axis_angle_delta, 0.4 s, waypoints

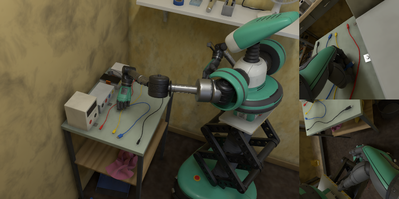R 258 -43 923, -72 64 -24, 55 32 -77, 96, tips 15 -12 123, 21 106 124, 4 106 125, -13 107 122, -28 104 102. L 541 421 795, 4 3 -100, 58 -81 0, 3, tips 18 -33 106, 18 -59 107, 7 -43 73, -10 -40 65, -21 -39 58. Base. Camera -314 1150 1901, 48 -55 -68, -71 -70 6

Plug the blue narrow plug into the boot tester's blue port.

right position: 0.0 0.0 0.0; rotation: -0.32 -0.77 -0.56 0.2
left position: 0.0 0.0 -0.1; rotation: -0.46 -0.15 -0.88 0.4; gripper: 0.0; thumb: 0.1 -0.6 -0.3; index: 0.1 0.7 -0.3; middle: 0.0 0.0 -0.4; ring: 0.0 0.0 -0.4; little: 0.1 0.0 -0.3
base: 0.0 0.0 0.0
